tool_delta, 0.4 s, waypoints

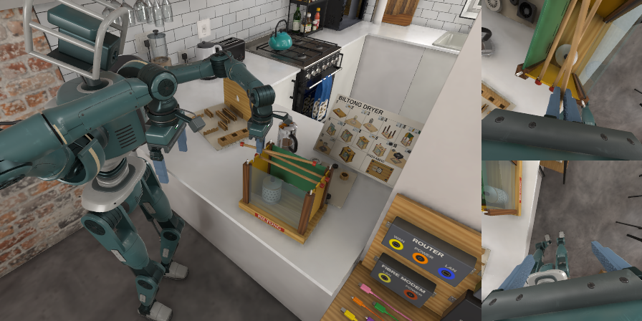R -166 461 537, 0 100 0, -22 0 -98, 110. L 67 632 808, 0 100 3, -39 3 -92, 8. Base. Camera 899, 0 65 76, 100 0 0

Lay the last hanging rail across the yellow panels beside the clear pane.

R500500500500500500500 L540533522497501527497 B500500500
